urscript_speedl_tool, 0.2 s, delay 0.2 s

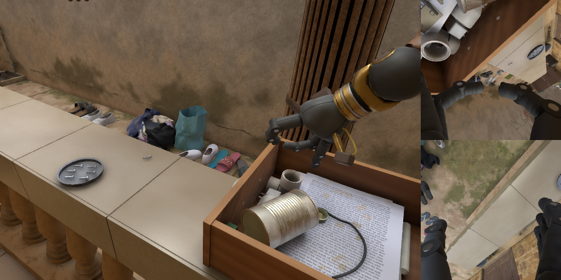R -418 68 1003, 0 100 0, 23 0 -97, 126, tips 0 -75 145, 23 74 147, 0 74 147, -23 74 147. L 145 297 466, -56 75 34, -83 -49 -28, 18, tips 0 19 129, 23 -99 132, 0 -17 130, -23 -102 130. Camera 483, 1 53 85, 100 -2 0

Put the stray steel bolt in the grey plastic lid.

speedl(in_tool([0.000, 0.000, 0.000, 0.00, 0.00, 0.00]), a=5) # right
rq_move(0) # right
set_thumb([0.000, 0.000, 0.000]) # right
set_index([0.000, 0.000, 0.000]) # right
set_middle([0.000, 0.000, 0.000]) # right
set_ring([0.000, 0.000, 0.000]) # right
speedl(in_tool([-0.021, 0.059, 0.010, -0.39, 0.13, -0.41]), a=5) # left
rq_move(218) # left
set_thumb([0.000, 0.000, 0.000]) # left
set_index([0.000, 0.000, 0.000]) # left
set_middle([0.000, 0.000, 0.000]) # left
set_ring([0.000, 0.000, 0.000]) # left
